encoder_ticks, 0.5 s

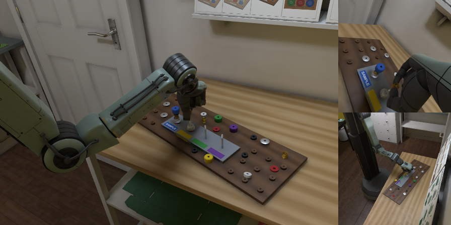R joints 7 13 98 25 -83 -41, 625 30 891, 0 0 -100, 80 61 0, 3, tips 22 39 128, 25 70 131, 8 54 78, -13 50 69. Torso joints 706. Base. Camera 142 -632 1473, 43 70 -57, 80 -58 -12
2132,2199,3159,2334,1099,1576,3,22,39,128,25,70,131,8,54,78,-13,50,69,706,0,0,2048

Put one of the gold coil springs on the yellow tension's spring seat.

2132,2191,3131,2336,1132,1561,0,23,43,127,25,66,129,8,53,78,-13,50,69,706,0,0,2048
